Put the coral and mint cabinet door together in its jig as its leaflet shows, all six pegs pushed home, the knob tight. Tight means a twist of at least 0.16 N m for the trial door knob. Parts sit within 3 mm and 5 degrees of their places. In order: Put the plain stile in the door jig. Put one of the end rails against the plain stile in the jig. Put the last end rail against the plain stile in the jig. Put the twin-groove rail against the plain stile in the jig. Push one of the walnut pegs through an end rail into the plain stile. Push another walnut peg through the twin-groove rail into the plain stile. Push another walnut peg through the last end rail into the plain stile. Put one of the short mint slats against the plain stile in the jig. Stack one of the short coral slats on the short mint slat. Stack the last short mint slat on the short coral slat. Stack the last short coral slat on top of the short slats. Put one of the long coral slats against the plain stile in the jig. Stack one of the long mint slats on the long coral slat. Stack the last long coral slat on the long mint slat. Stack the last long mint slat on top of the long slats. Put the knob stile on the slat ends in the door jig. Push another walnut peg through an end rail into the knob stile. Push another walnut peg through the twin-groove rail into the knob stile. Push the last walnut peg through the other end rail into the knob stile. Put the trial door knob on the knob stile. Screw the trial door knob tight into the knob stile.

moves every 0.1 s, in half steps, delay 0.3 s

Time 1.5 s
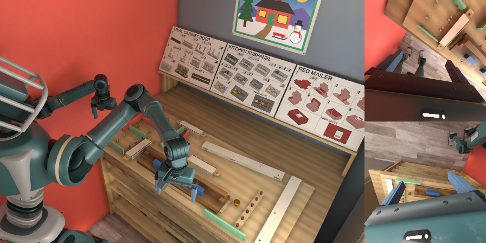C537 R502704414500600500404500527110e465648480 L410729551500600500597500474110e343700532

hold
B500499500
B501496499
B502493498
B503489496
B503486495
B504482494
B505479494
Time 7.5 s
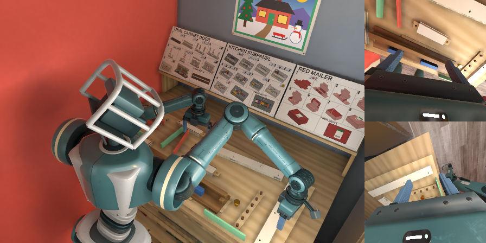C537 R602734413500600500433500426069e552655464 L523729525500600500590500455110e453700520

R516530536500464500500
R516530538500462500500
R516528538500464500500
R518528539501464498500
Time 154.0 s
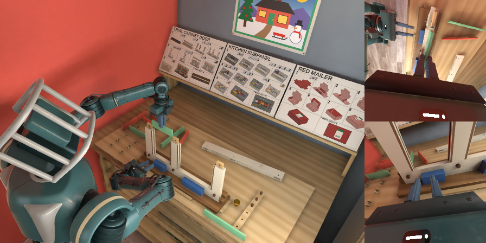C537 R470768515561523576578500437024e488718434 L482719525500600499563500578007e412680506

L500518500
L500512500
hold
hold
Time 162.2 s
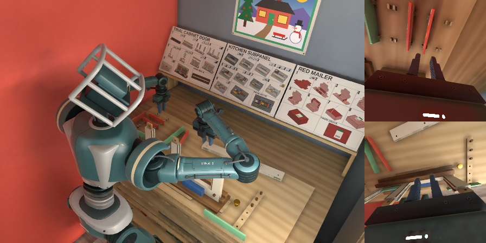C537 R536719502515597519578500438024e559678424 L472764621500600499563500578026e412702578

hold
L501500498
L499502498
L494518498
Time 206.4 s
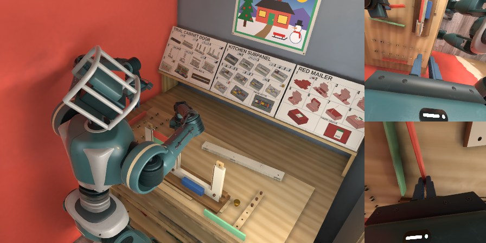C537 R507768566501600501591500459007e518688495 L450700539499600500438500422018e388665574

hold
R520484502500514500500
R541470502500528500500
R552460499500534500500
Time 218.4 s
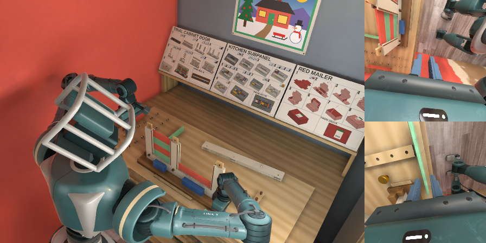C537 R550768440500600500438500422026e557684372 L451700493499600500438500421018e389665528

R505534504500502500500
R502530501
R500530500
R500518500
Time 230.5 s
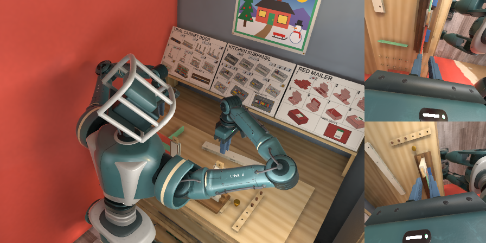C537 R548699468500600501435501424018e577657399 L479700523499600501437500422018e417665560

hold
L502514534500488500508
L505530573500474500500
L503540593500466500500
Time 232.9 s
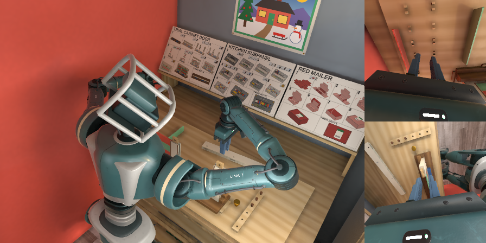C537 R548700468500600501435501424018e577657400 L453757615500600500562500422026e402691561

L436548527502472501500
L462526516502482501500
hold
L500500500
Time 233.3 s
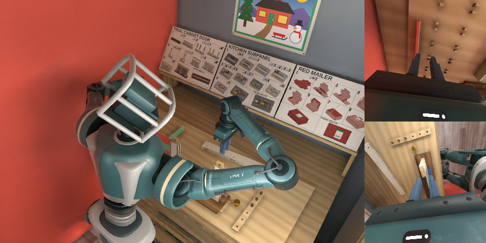C537 R548700468500600501435501424018e577657400 L439767621500600500577500437026e400696560

hold
hold
hold
hold
L501500498
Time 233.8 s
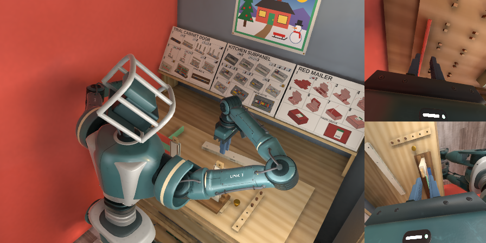C537 R548700468500600501435501424018e577657400 L438768622500600500579500439026e399696560

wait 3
L490516493
L479534487501498498500
L477542487e481506494
L484538491
L495534496
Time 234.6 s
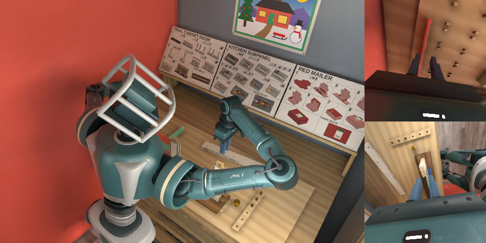C537 R548700468500600501435501424018e577657400 L436771621500600500579500439026e397697559

L498534499
L500522500
hold
hold
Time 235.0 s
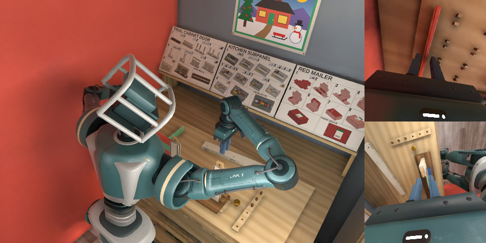C537 R548700468500600501435501424018e577657400 L433780619501600500580500440026e396700559

L500500500500500500474
hold
hold
hold
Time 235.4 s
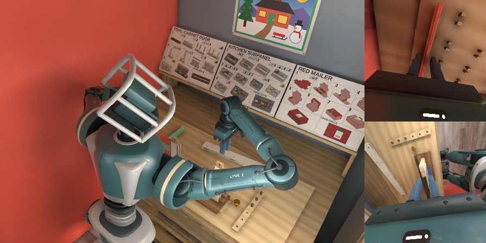C537 R548700468500600501435501424018e577657400 L433780619501600500580500440023e397700559

hold
hold
L500498500
L500490500
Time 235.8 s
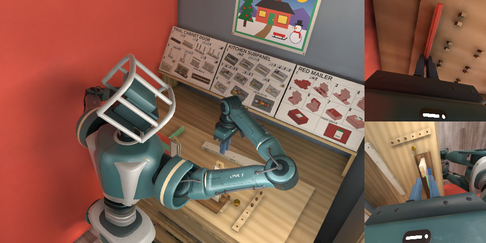C537 R548700468500600501435501424018e577657400 L433780619501600500580500440007e397700559

L498478499
L500466500
L502456501
L500448500
L500448500
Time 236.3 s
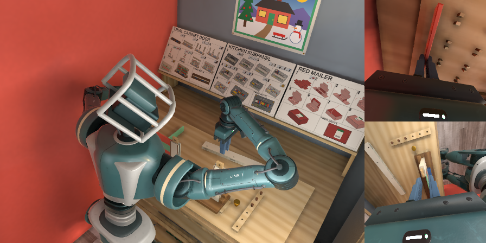C537 R548700468500600501435501424018e577657400 L433776619501600500580500440007e395698559

L500468500
hold
hold
hold
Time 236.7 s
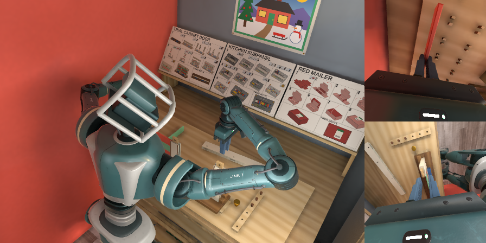C537 R548700468500600501435501424018e577657400 L433767619501600501580500440007e393695558

hold
L521494467500512500500
L543486434500524500500
L558472419500528500500e477482493
L564464419498530499500e489482497
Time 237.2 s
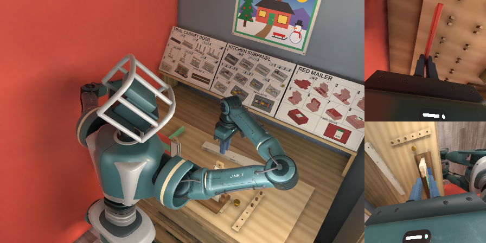C537 R548700468500600501435501424018e577657400 L436766615501600500576500435007e391695558

L567462418498532501500e496486499
L568462420500532500500e505486504
L569458423500532500500
L568458420498532499500
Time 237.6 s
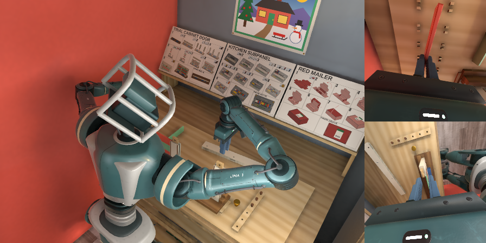C537 R548700468500600501435501424018e577657400 L449759597500600500560500420007e388691557

L568458420498530499500
L569458423500532500500
L569458423499532502500
L569458423498532501500
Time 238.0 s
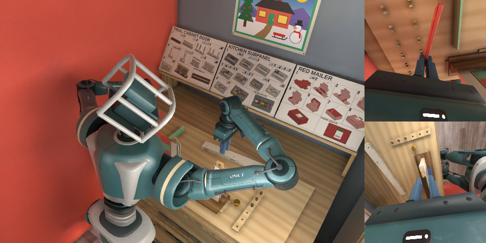C537 R548700468500600501435501424018e577657400 L462751583501600501542500409007e391689558

L567458422498530499500e552482514
L567458422500532500500e557478513
L568458420500532500500e570476511
L567460422498530499500
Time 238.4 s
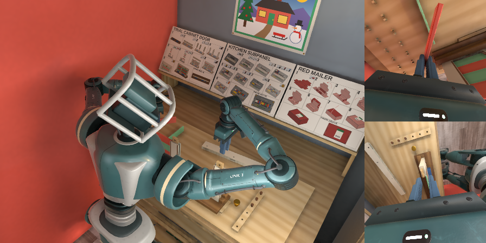C537 R548699468500600501435501424018e577657400 L478741564500600500517500401007e402686561

L568460420498532499500
L567458422500532500500
L566460420500532500500
L566462420500530500500
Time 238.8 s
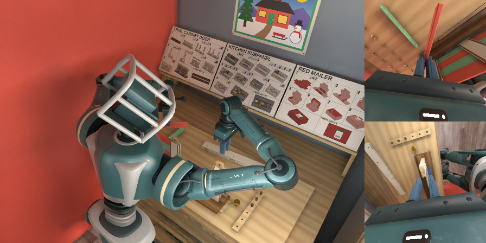C537 R548700468500600501435501424018e577658400 L491733549500600500496500400007e418682563

L567462418501530498500e587474482
L565462417499532498500e585468475
L565464417498532499500e586476470
L563466417500530500500e589480462
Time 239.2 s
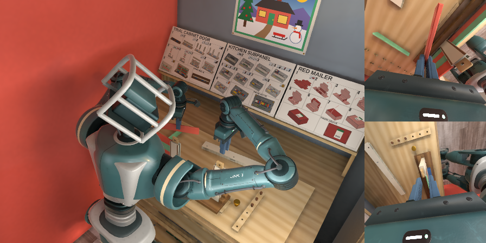C537 R548700468500600501435501424018e577657400 L505725532500600500473500404007e437677560

L561468414500530500500e584478456
L558472413501532498500
L553478416501530498500
L543484427500524500500
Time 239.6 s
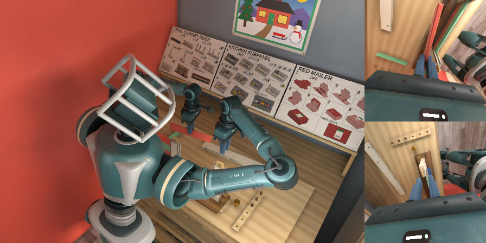C537 R548700468500600501435501424018e577657400 L519717514500600500452500412007e455672552

L524490455498514499500
hold
L500500500
hold
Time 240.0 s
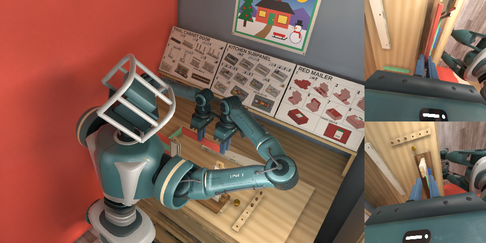C537 R548700468500600501435501424018e577657400 L528713498500600500437500422007e468670543

L499502498
L484504483502498501500
L469510470
L473522471
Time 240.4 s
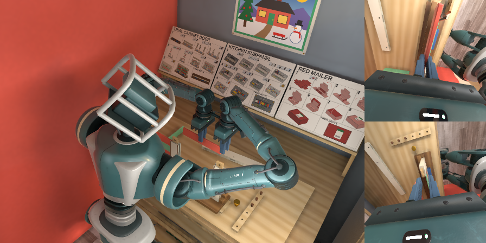C537 R548700468500600501435501424018e577657400 L527713498501600499437500422007e468670543

L484532483
L495536494e501514502
L500534500e499510504
L499526502
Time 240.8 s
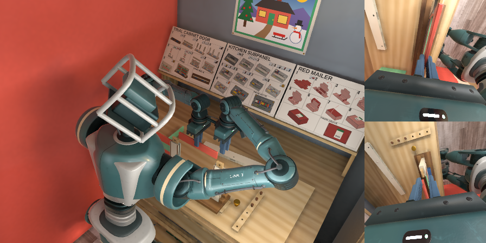C537 R548700468500600501435501424018e577657400 L522719493500600500438501422007e468671543

L498520499
L500518500
L500516500
L500510500
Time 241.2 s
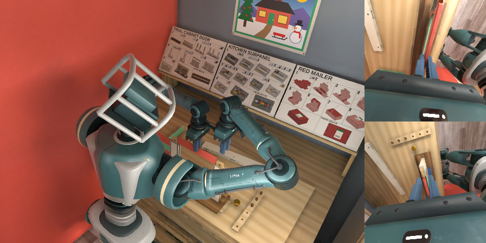C537 R548700468500600501435501424018e577657400 L522724493500600500438500422007e468674544

L500504500
hold
hold
L500524500
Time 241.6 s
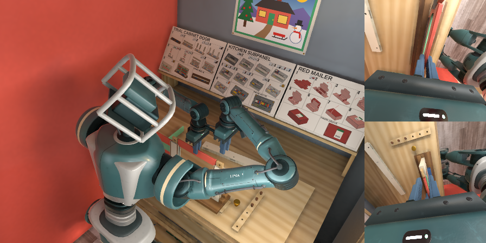C537 R548700468500600501435501424018e577657400 L522726493500600500438500422007e468675544

L500548500
L499560502
L499556502
L500544500
L500532500
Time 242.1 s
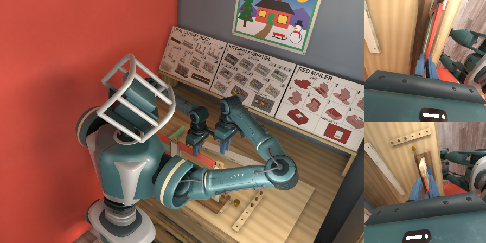C537 R548700468500600501435501424018e577657400 L522734493500600500438500422007e468679545

L500524500
L500518500
L500508500
L500502500
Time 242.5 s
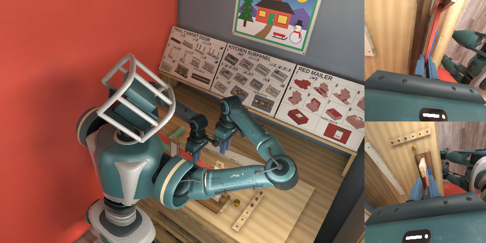C537 R548700468500600501435501424018e577657400 L522742493500600500438500422007e468684545

hold
hold
L500500500500498500511
hold
hold
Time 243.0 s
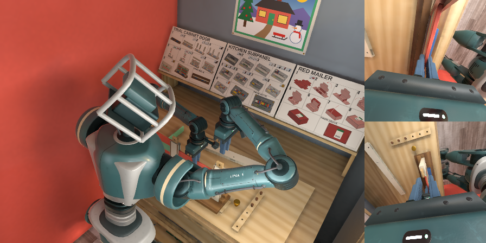C537 R548700468500600501435501424018e577657400 L522743493501600500438500422007e468684545

hold
L501482504500500500508
L500448513500496500500e493464502
L500440535500486500500e479464513
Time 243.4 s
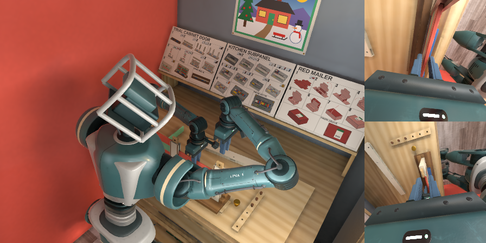C537 R548700468500600501435501424018e577657400 L522743493501600500438500421018e468684545

L501458567500474500500e466478523
L504482591499464502500
L505492600499460502500
L508496597500462500500
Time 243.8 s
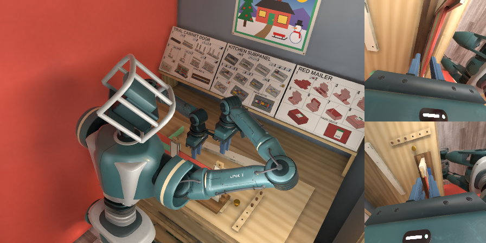C537 R548699468500600501435501424018e577657400 L523734501501600500446501416026e464679548

L510498597500462500500
L510502597502462501500
L511508595502462501500
L510514593501462498500e483504509
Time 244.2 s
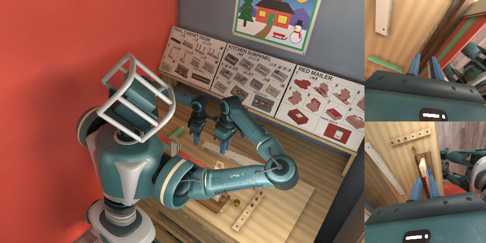C537 R548700468500600501435501424018e577657400 L524732522500600500473500404026e456679553

L507520594501462498500e485506508
L499528592500462500500e485514508
L490540587500462500500e483518509
L480546580502462499500e478520512
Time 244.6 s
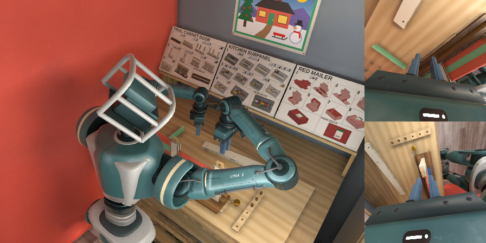C537 R548700468500600501435501424018e577657399 L526735542500600500501500400026e453681555

L470550572502462499500
L459554567500462500500
L450556560500462500500
L442556554500462500500
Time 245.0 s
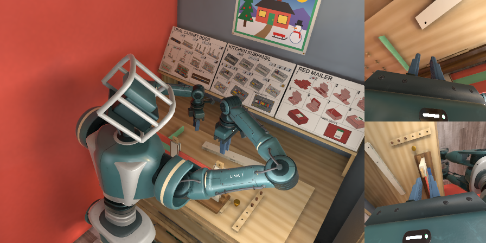C537 R548700468500600501435501424018e577657400 L523745559500600500530500404026e448685557

L439552549500462500500
L434552545500462500500
L432550544500462500500e441516509
L431548542500464500500e448512507
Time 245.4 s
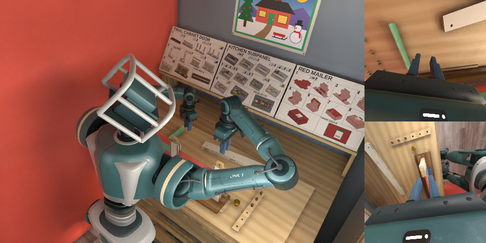C537 R548700468500600501435501424018e577657400 L511757571500600500555500417026e438691561

L437542535500468500500
L453532525500476500500
L478514512
hold
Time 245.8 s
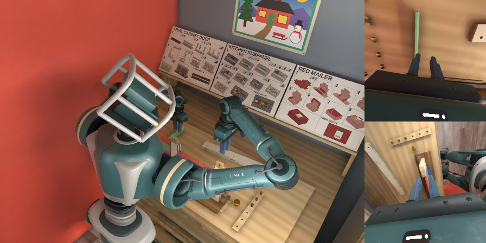C537 R548699468500600501435501424018e577657400 L496767580500600500575500434026e426695562

L502498499500500500500
hold
L500512500
L499536502499498502500
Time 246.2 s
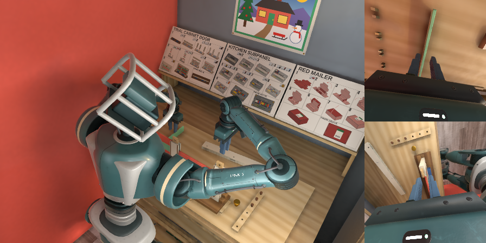C537 R548700468500600501435501424018e577657399 L494769582500600500579500438026e424696563

L499552502499496502500
L500552500
L500536500
L500516500
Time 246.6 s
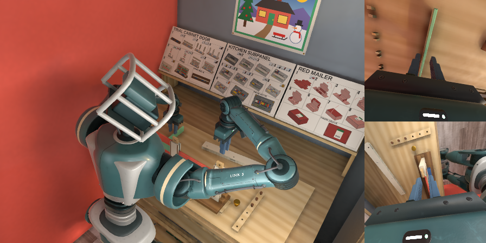C537 R548700468500600501435501424018e577657399 L494775582499600499580500439026e425699562

hold
L500500500
L500500500500500500474
hold
